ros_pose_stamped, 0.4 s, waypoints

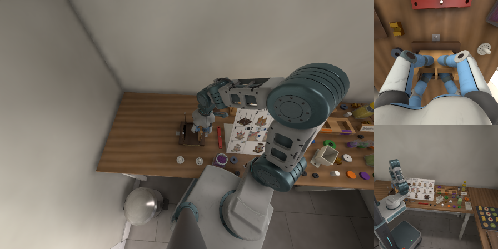R 313 321 103, 0 2 -100, -97 25 1, 20, tips 0 -19 156, 19 0 156, 0 19 156, -19 0 156. Base. Head 34 62. Camera -6 199 758, 39 26 -88, 56 -83 0
pose: {position: {x: 0.3125, y: 0.3207, z: 0.1034}, orientation: {x: -0.612, y: 0.791, z: 0.010, w: 0.006}}
gripper: {position: 0.0198}
thumb: {thumb_x: 0.0000, thumb_y: -0.0193, thumb_z: 0.1557}
index: {index_x: 0.0192, index_y: 0.0000, index_z: 0.1558}
middle: {middle_x: 0.0000, middle_y: 0.0195, middle_z: 0.1558}
ring: {ring_x: -0.0193, ring_y: 0.0000, ring_z: 0.1558}
base: {forward: 0.0000, left: 0.0000, turn_left: 0.000}
head: {pan: 0.592, tilt: 1.081}

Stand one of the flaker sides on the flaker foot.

pose: {position: {x: 0.3135, y: 0.3214, z: 0.0988}, orientation: {x: -0.612, y: 0.791, z: 0.010, w: 0.003}}
gripper: {position: 0.0051}
thumb: {thumb_x: 0.0000, thumb_y: -0.0092, thumb_z: 0.1507}
index: {index_x: 0.0022, index_y: -0.0030, index_z: 0.1468}
middle: {middle_x: 0.0000, middle_y: 0.0013, middle_z: 0.1462}
ring: {ring_x: -0.0013, ring_y: -0.0030, ring_z: 0.1458}
